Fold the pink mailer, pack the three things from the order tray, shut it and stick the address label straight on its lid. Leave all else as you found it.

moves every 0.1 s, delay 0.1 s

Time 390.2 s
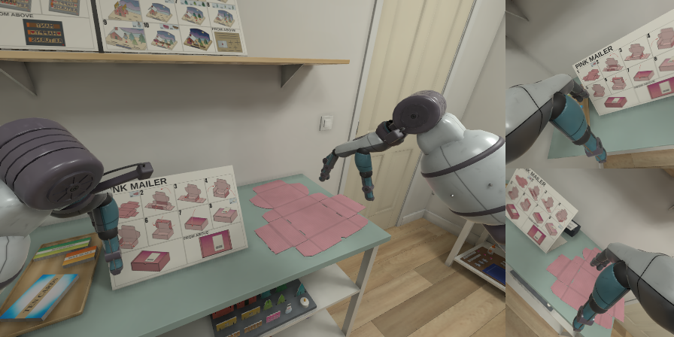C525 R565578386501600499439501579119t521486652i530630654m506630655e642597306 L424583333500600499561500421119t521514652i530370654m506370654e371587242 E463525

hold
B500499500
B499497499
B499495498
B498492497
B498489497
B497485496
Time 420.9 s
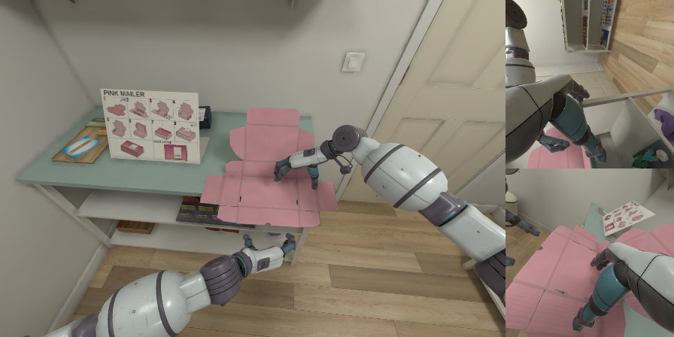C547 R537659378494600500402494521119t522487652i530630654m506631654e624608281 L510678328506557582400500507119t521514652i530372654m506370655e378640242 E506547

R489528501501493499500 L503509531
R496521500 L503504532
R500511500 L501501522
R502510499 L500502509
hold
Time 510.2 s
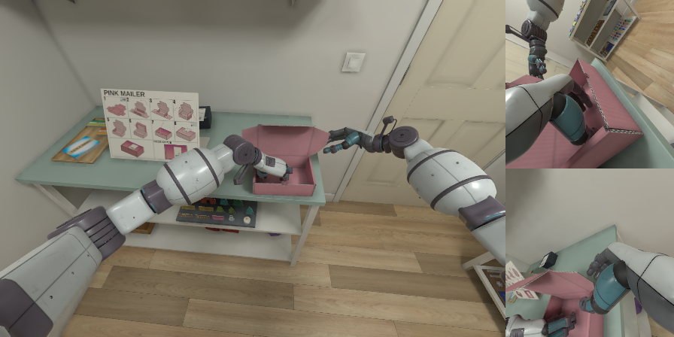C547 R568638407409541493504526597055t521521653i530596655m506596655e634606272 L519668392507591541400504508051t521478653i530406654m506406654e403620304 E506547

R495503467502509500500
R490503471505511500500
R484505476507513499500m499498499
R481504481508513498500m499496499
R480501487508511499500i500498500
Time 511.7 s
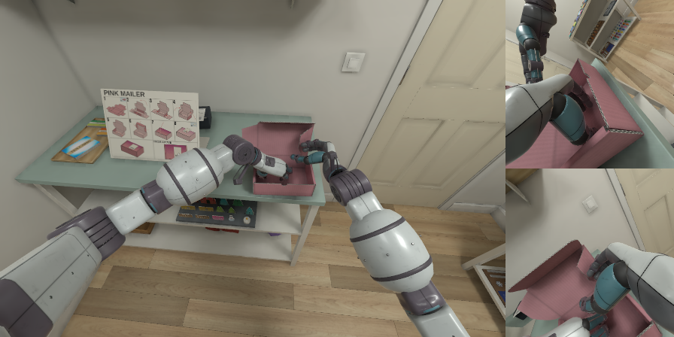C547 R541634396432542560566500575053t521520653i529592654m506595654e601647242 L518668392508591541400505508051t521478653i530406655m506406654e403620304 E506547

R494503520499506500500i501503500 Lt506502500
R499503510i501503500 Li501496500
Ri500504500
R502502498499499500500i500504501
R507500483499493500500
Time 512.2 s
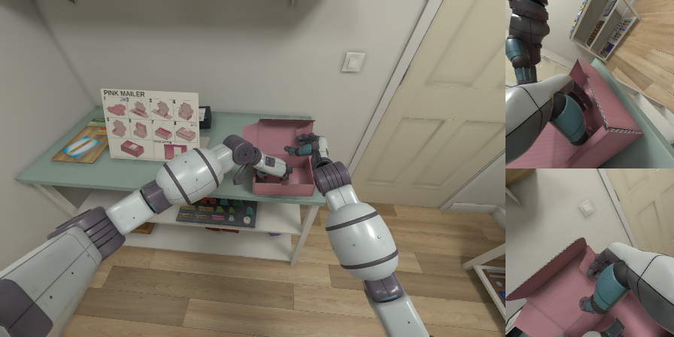C547 R538633403438542566573500568053t521520653i531593654m506595654e586652247 L518668392508591541400505508052t521478653i530406654m506406654e402620304 E506547

R513497469499489499500i500503501
R516494464496489496500e561478479 Lt507502501
R515491466492492491500i499501500
R513489469486497485500 Li502496501
R510490474485501483500
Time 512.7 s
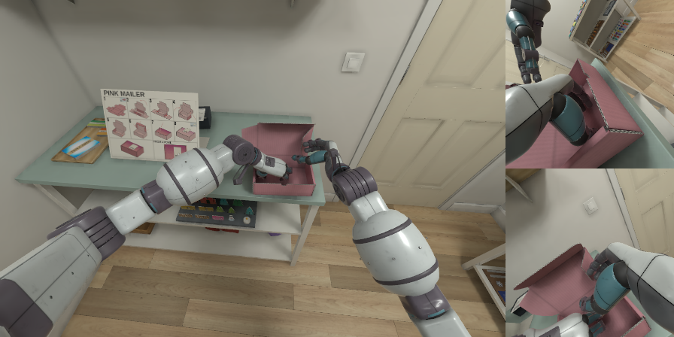C547 R543631388433549555563500577055t521520653i530597655m506595654e607645239 L518668392507591541400504508052t521478653i530406654m506406654e402620304 E506547

R506493486490502488500i500499499
R503499497
Ri500499500
hold
hold
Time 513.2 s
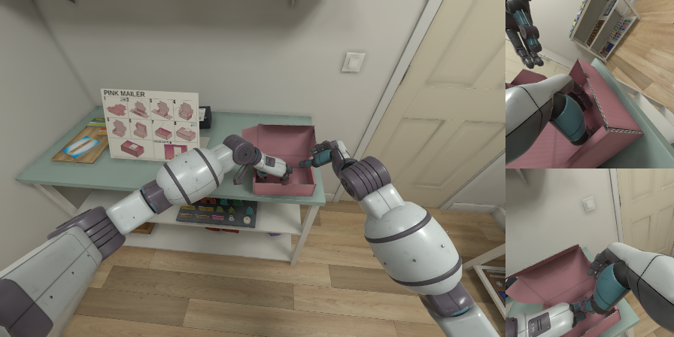C547 R547628380443566549565500576055t521520653i530596654m506595654e614640243 L518668392507591541400505508051t521478653i530406655m506406654e403620304 E506547

hold
R504500496500490502500t500501500i500499500 L499490496t507503500i501495501m500499500
R509499491501480504500t500504500i500495500m500496500e548469485 L498465491t507505500i501494501m500498500
R514495487503475505500t500508500i500492500m500493500 L497446489498498499500t502503500i500498500
R514494484503474506500t500510500i500490500m500490500 L492447485495494499500t495500500i499502499
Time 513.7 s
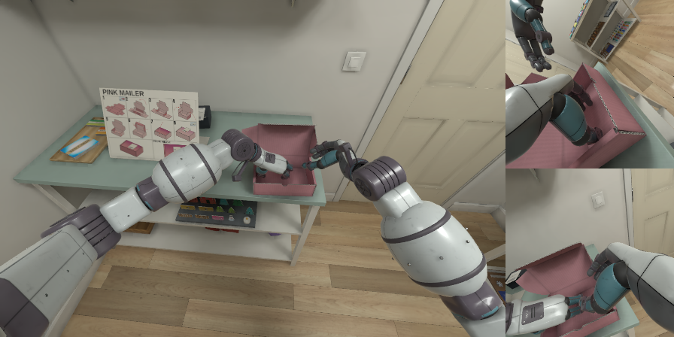C547 R548628377434564538550501586050t521523653i529593655m506593654e623634239 L518658389507591541400504508058t528481653i531401656m506405654e401618303 E506547

R512496484502475505500t500511500i500490500m500489500 L479467489488487497500t494498500i499503499
R509497488502476504500t500505500i500494500m500495500 L466482497483481495500e479493493
R498500494500479497500t500503500i500495500m500495500 L458493502479477494500t498499500i500501500e477495490
R486503499499482488500m500499500 L457493503478476494500e477495488
R478505500499482482500t500507498i500494498m500497499 L457494501478476494500
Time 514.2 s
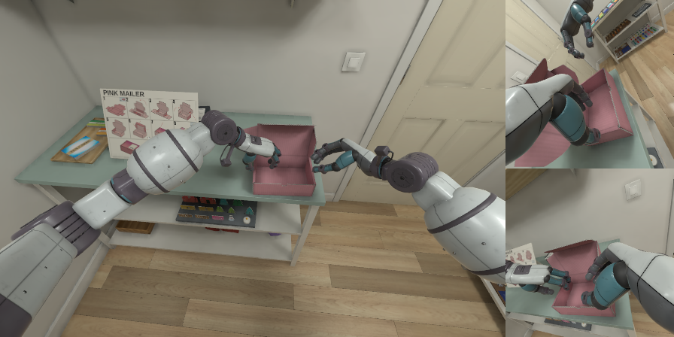C547 R549626370423563510512499599028t522533653i529581655m506582654e645611238 L503645385505598518403509476055t522480653i530404655m506404654e390614302 E506547

R476505501500483481500t500502500i500499500m500499500 L456493501478475494500
R476510505501485481500t500503499i500498499 L456494501478475494500
R476516512502488482500t501506499i500496499m500498500 L458494501479476494500
R476523520505492483500t500499500i500501500m500501500 L466495505481476491500
R476529527507495484500i500503501m500501500 L476497509483476487500
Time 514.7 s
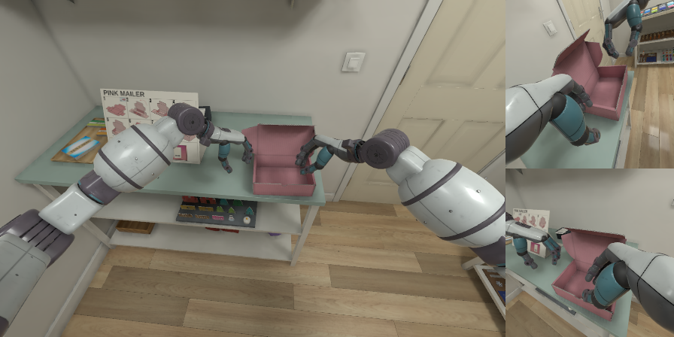C547 R538632373447585494485497599017t522540652i529576653m506579654e640609257 L482641384516597485424502435055t522480653i530404655m506404654e379612296 E506547

R476532529508496485500t499496501m500501500 L484499511484476484500
R477533528508497485500 L487498513486476483500
R485539521506498490500 L489499513487476483500
R494546513 L489500512487476483500
R501549507 L490500511487476483500
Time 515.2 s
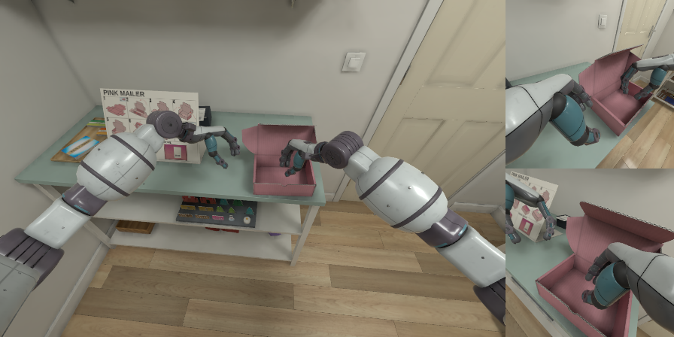C547 R529650386467595501477491597024t521536653i529580655m506581654e626615271 L476639390553581475459498409055t522480653i530404655m506404654e376616287 E506547

R502545505 L491499511487476483500
R501534503 L492500514487477482500e501513484
R500522502 L494501521487479482500
R500515500 L501502536487485482500
R500513500 L509505549489492482500
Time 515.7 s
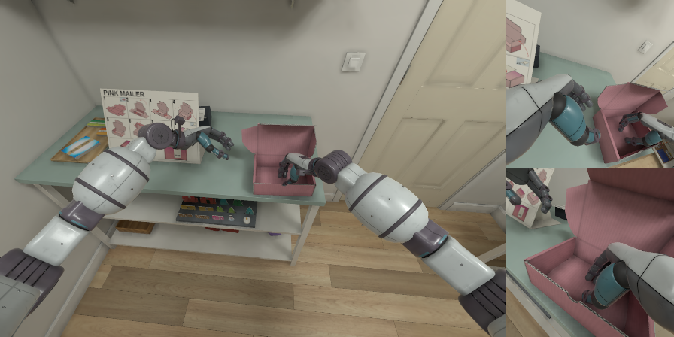C547 R529667388467594502477490597024t521536653i529580655m506581654e621621269 L473637399583554485495482402055t522480653i530404655m506404654e376623279 E506547

R501512500 L510505539493496488500
L505504518
Rm500500501
Rt497499501
hold
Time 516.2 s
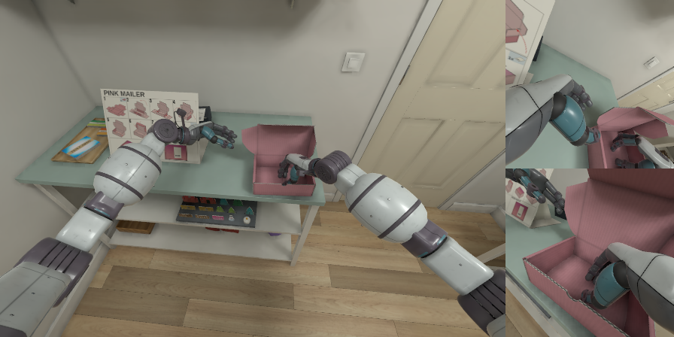C547 R530668389467595502477490597023t523536653i529580655m506580654e621622269 L475637412590541486497474404055t522480653i530404655m506404654e387626287 E506547

R499512500500500500500 L501501502500500500500
Rt496498501m500500501 L508502502
L520502500
L531502499
Rt495497500 L534502498
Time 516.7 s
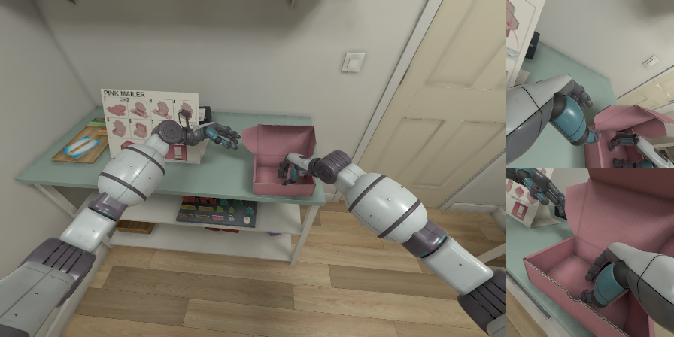C547 R530667389468595502477490597022t523537654i529580655m506580654e621622270 L481638411590541486497474403055t522480653i530404655m506404654e389627288 E506547

L529502491500499500500
Rm500501501 L516502479500496500500
Rt494498500 L505502470501493500500
Rt494498500 L503502467502491500500
L508503470504490500500
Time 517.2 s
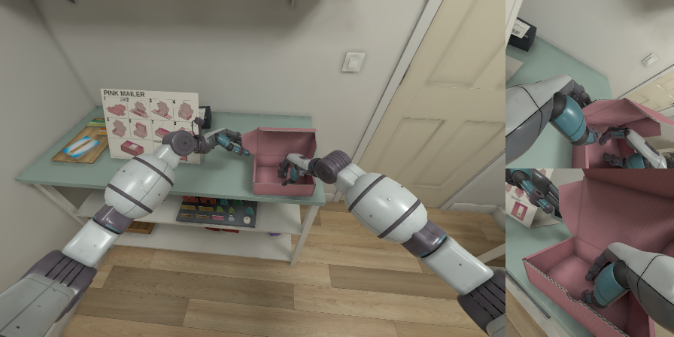C547 R529667389468595502477490597023t523536653i529580655m506579654e621622270 L490638402591541493504475403056t522480653i530404655m506402655e390631282 E506547

Rt494498500 L515504474507488501500m500504500
Rm500502501 L520503478509486501500m500505500
Rt494498500 L525501482510485501500i500502500m500505500
L528498488510485502500i500504500m500504499
Rt493498500m500503501 L529496495509485502500
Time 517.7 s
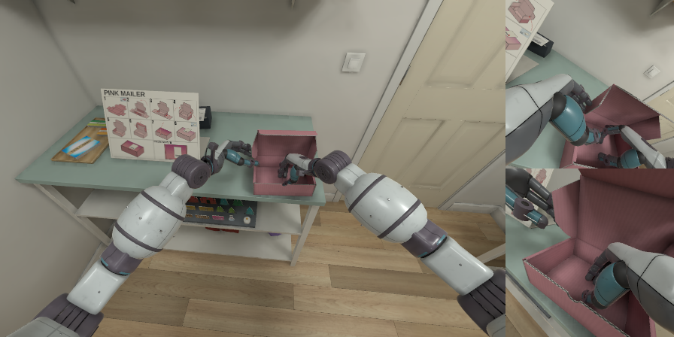C547 R530667389468595502478490597023t522536653i529580655m506579654e621622269 L498639391588543521528490404057t522480653i530400655m506405655e396645263 E506547

Rm500503502 L531495502508484502500i500507500m500499500e572530477
Re501501498 L532494507505483502500i500506499e570521487
Rt494497501 L532493512502483502500i500505499e563512499
L531493517501482501500m500499500e555504508
L528496522500483500500i501501500e542499518
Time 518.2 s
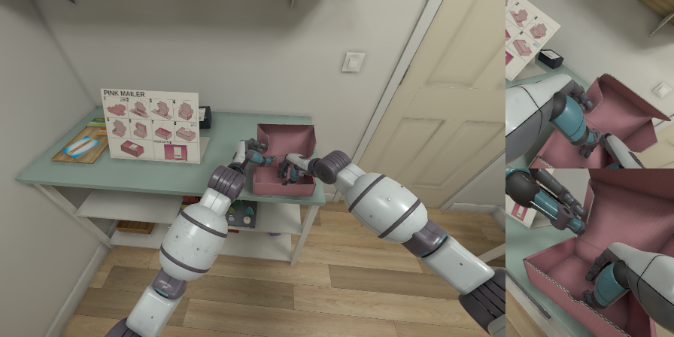C547 R529667389468595503478489597023t522536653i529580655m506580655e621621270 L511634394576542549554500416053t522480653i529407654m506405655e429658253 E506547

Rt493497500 L523498528500487500500i501499501e525493529
Rm500503501 L515499527500492501500i501498501e510491531
L507500518500496501500i500497501e503494519
Rm500504501 L502502507i500497500
Li500496500
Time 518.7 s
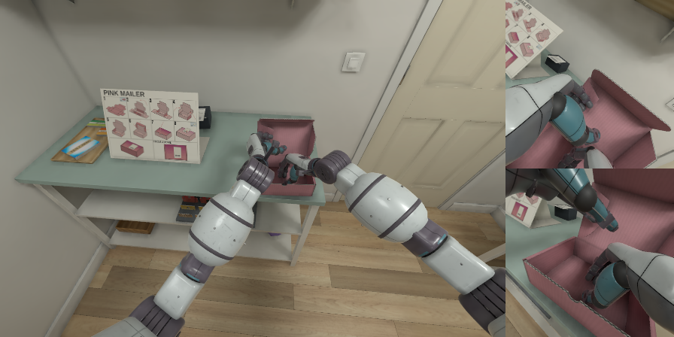C547 R529667389468595502478490597023t522536653i529580655m506580655e621621270 L519633404566542562568500427053t522480653i530408655m506404655e440655264 E506547

L497501495499503500500i500496500
L490499481499509500500i500496500
Rt493496500 L484496469498512502500e449497491
L482493465496511505500e456497491
L484490467492506511500
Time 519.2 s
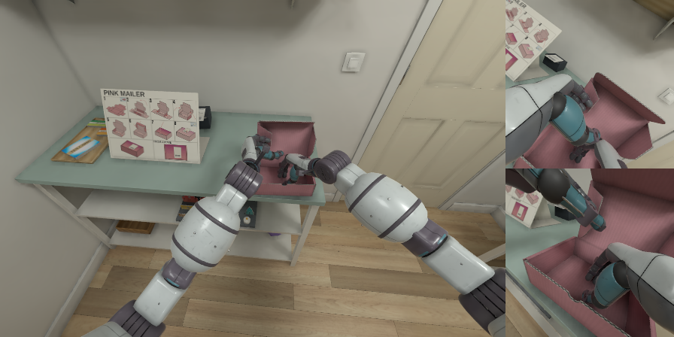C547 R529667389468595502478490597023t521536653i529580655m506581654e621621270 L515631394572544553559500420056t522480653i530403654m506404655e429655261 E506547

Rt494496501 L486489471487501518500
Rm500502501 L489489478487498518500
Rm500501501 L494495489491499511500i500501500
hold
hold
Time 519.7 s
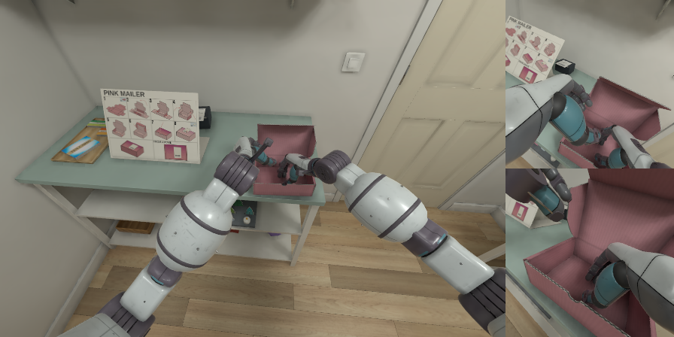C547 R529667389467595502477490597024t521536653i529580655m506582655e621621270 L508628382561566544559500419056t522480653i530403654m506404655e422653265 E506547

Rm499500500 L501501502i500501500
hold
hold
Rt495496500 L501502502
Rm500499500
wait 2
R501490498t495494501i500502500m500501500 L479501501489502505500t500502500i500499500m500499500e486489518
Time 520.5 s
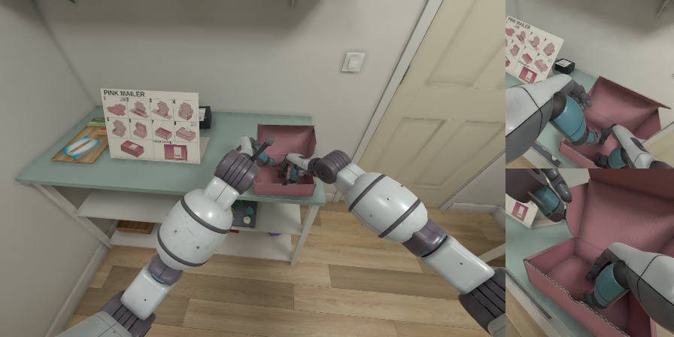C547 R529667389468595502477490597024t521535653i529580655m505581655e621621270 L508628382561567543558500419055t522480653i530404655m506404655e423653266 E506547

R501467495t495490500i500506500m500505500 L458502499478505510500t500505500i500495500m500495500e473480532
R500444490t499489500i500509500m500508500 L444503500478512511500t500508500i500492500m500492500e458474528
R501440478t504492500i500511500m500510500 L442511499484517510500t500510500i500490500m500490500e448475513
R513455464499498501500t505493500i500511500m500510500 L441510500492517509500t500511500i500489500m500489500
R529475457497496503500t503492500i500511500m500511500 L443505501498515510500t500511500i500489500m500489500
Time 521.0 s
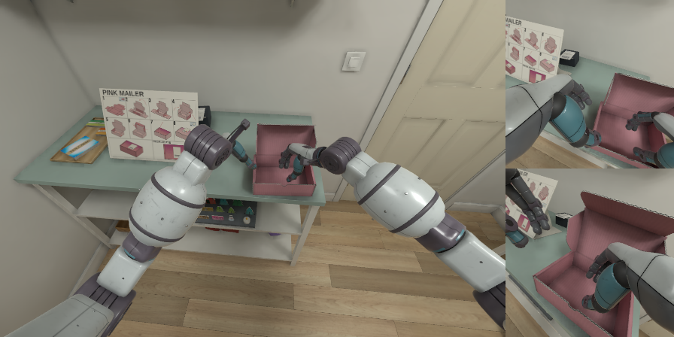C547 R529649383468595503478489597044t518524653i529589655m505589655e627615268 L489631379554583516547485413071t522487653i530396655m506396655e407644273 E506547

R547492463496495504500t501490500i500511500m500511500 L445504501501513511500t500511500i500489500m500489500
R557498474496495504500t500489500i500511500m500511500 L446503502502512511500t500511500i500490500m500489500
R561501480496495503500t500489500i500511500m500511500 L445505502501512510500t500511500i500491500m500489500
R560501481497495503500t500489500i500510500m500511500 L444505502501512510500t500511499m500489500e452473486
R560501480497495503500i500507500 L444504502502512510500t500508498i500496500m500492500
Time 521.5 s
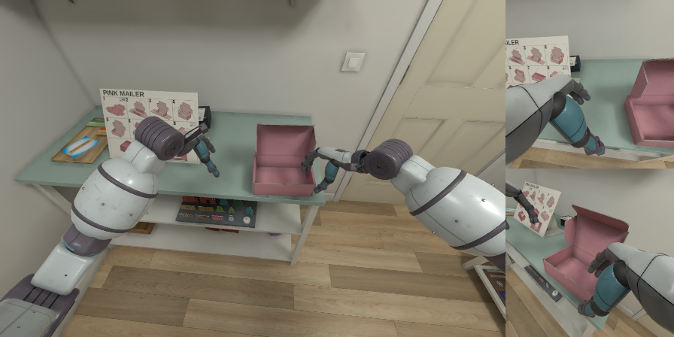C547 R552642367463593497471492595076t521510654i530607655m505606655e646603251 L459633380541591504527492404107t521506654i530378655m506378655e381633269 E506547

R561502480496495504500i500504500 L445503501503512510500i500496500
R561501480496495504500 L446504501502512510500i500495499
R561502481496496503500 L446505501502512510500
R561501482496496503500 L446505502502511510500
R560501481496495503500e512478478 L446505501502511510500m500499500
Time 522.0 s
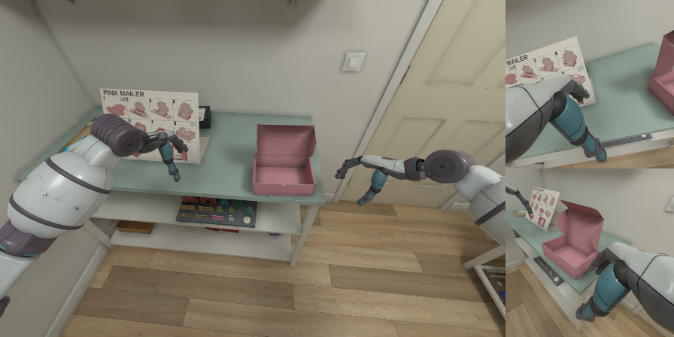C547 R582642357459591489463495593091t521502654i530614655m505614655e659588235 L430635380524597501506499400119t521513652i530371654m506370655e360618261 E506547

R560501481497495503500e510480481 L446504501502512510500
R561501481497495503500e508483484 L446504501502512510500
R560503480496495503500 L446506500502512511500
R560501481496495503500 L446504501503511511500
R560501481496495503500 L446505501502511510500
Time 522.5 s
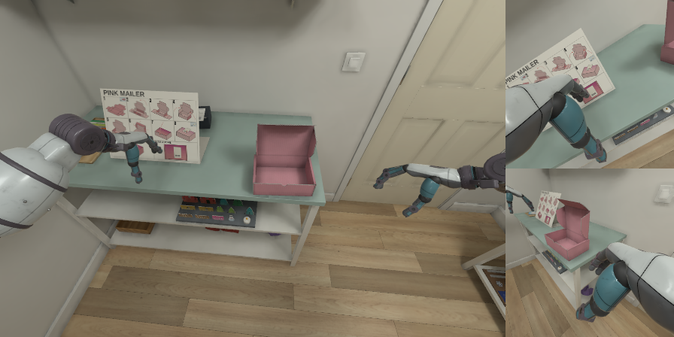C547 R613642347455587481456497590091t521502654i530614655m505614655e664579225 L401638380506600501484502401119t521514652i530371654m506370655e345602252 E506547

R560501480496495503500 L446505501502512510500
R560502480496495502500 L445505501502512510500
R560501481496495502500e500498505 L446506500502511510500
R559502481496495502500 L450509500502510510500
R556501482496495502500 L458512500502509509500
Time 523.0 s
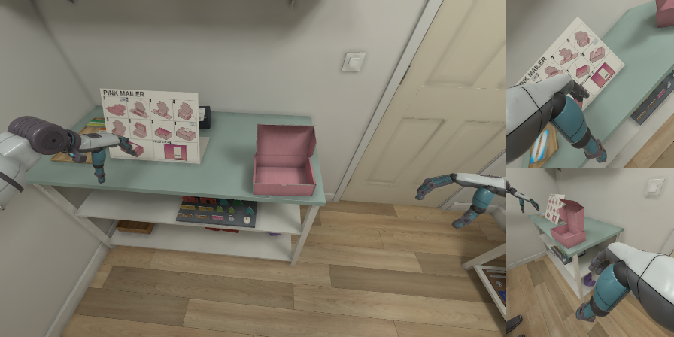C547 R643642337453584473449498586091t521502654i530614655m505614655e664577223 L373640381489599506463502407119t521514652i530371654m506370655e336587245 E506547

R536501488 L475510500501506505500
hold
R501501499499499500500 L499501500
hold
hold
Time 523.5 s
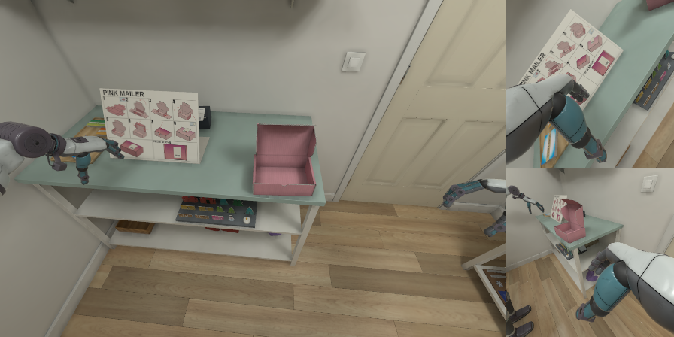C547 R659641332452582469445499584091t521502654i530614655m505614655e664578226 L361643381482598510455500411119t521514652i530371654m506370655e334583243 E506547

R500500500
hold
R500500499 L500500499
R501499498 L499500498
hold
L500500499
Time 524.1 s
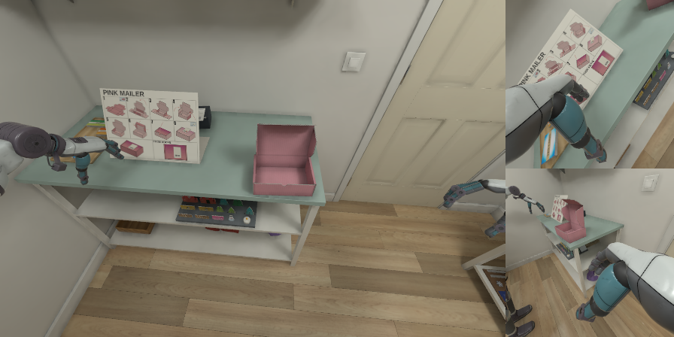C547 R659641331452582469445500584091t521502654i530614655m505614655e664578226 L361643380482598509455500411119t521514652i530371654m506370655e334583243 E506547

hold
hold
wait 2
B500501500
B502504500
B505509500
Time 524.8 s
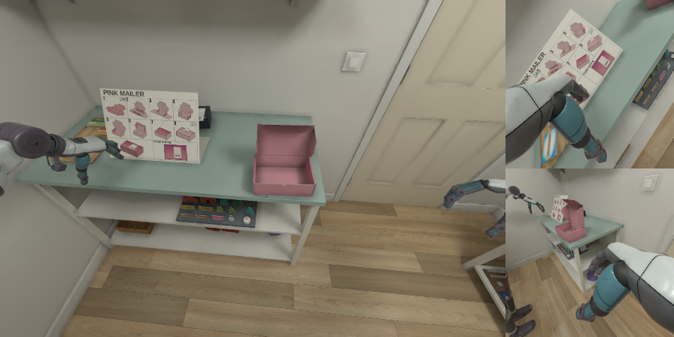C547 R659641331452582469445500584091t521502654i530614655m505614655e664578226 L361643380481598509455500411119t521514652i530371654m506370655e333583243 E506547

B508514501
B511519501
B513523501
B515526501
B516529501
